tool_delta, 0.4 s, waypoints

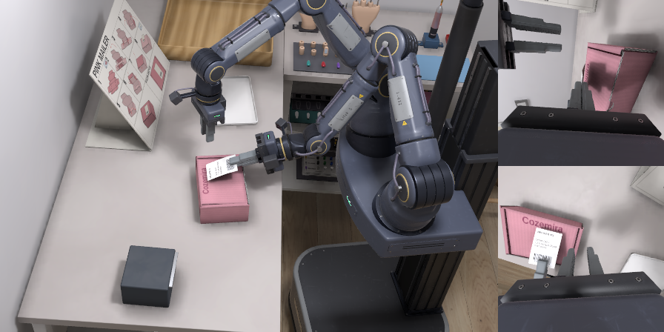R -44 1248 1367, 0 100 -1, -45 0 90, 22. L 32 1286 1301, -94 31 -11, 31 95 4, 0. Base. Camera 1393, 4 71 71, 100 -5 0

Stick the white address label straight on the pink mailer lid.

R518447532500499499500 L503518506500499500501 B500500500
